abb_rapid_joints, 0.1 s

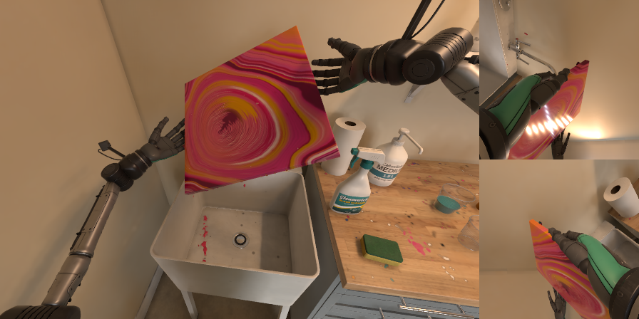R joints 60 58 -39 112 60 -50 132, 577 -154 564, 49 87 -4, 77 -45 -45, 15, tips 69 88 87, 30 114 118, 6 122 124, -19 114 119, -42 98 103. L joints 23 17 -2 76 118 -43 62, 626 186 390, 29 -62 72, -80 25 54, 16, tips 69 -87 87, 30 -115 118, 5 -122 125, -19 -115 119, -43 -98 103. Torso joints 443. Base. Head 0 38. Camera 88 0 665, 79 0 -62, 0 -100 0
T_ROB_R: MoveAbsJ [59.8,57.9,-38.6,111.9,59.9,-49.7,132.2], vmax, fine, tool0;
T_ROB_R: g_MoveTo 15.1;
T_ROB_R: Set_thumb [68.6,88.0,86.9];
T_ROB_R: Set_index [30.0,114.4,118.0];
T_ROB_R: Set_middle [5.5,121.8,124.5];
T_ROB_R: Set_ring [-18.8,114.5,119.5];
T_ROB_R: Set_little [-42.2,97.7,102.9];
T_ROB_L: MoveAbsJ [23.5,16.9,-2.5,76.2,118.3,-43.2,61.8], vmax, fine, tool0;
T_ROB_L: g_MoveTo 15.7;
T_ROB_L: Set_thumb [68.9,-87.3,86.5];
T_ROB_L: Set_index [30.0,-114.5,118.1];
T_ROB_L: Set_middle [5.5,-121.6,124.8];
T_ROB_L: Set_ring [-19.0,-114.6,119.1];
T_ROB_L: Set_little [-42.7,-97.9,103.1];
Set_torso [443.0];
Set_base [0.0,0.0,0.0];
Set_head [-0.1,38.0];

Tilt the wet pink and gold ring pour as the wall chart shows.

T_ROB_R: MoveAbsJ [59.8,58.0,-38.6,112.2,59.8,-49.7,132.2], vmax, fine, tool0;
T_ROB_R: g_MoveTo 14.3;
T_ROB_R: Set_thumb [68.7,87.7,87.0];
T_ROB_R: Set_index [29.9,113.8,118.1];
T_ROB_R: Set_middle [6.6,120.8,125.7];
T_ROB_R: Set_little [-41.5,97.2,103.2];
T_ROB_L: MoveAbsJ [23.3,16.9,-2.4,76.5,118.3,-43.1,62.0], vmax, fine, tool0;
T_ROB_L: g_MoveTo 15.4;
T_ROB_L: Set_thumb [68.8,-87.3,86.6];
T_ROB_L: Set_index [30.0,-114.5,118.2];
T_ROB_L: Set_middle [5.7,-120.9,124.8];
T_ROB_L: Set_little [-41.5,-96.8,103.8];
Set_base [0.1,0.1,0.0];
